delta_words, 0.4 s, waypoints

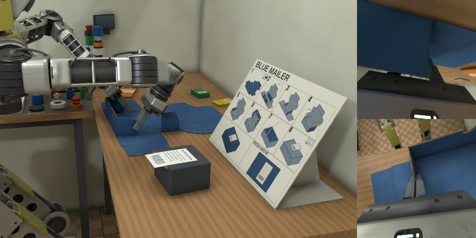R -127 491 1240, -56 82 -15, -28 -1 96, 2. L -184 497 1462, 58 79 20, -32 0 95, 53. Base. Camera 527, 1 35 94, 100 -2 0

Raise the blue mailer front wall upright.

R left 2 down 8 near 2 tipright 1 open 36 L right 7 down 8 away 3 B500500500
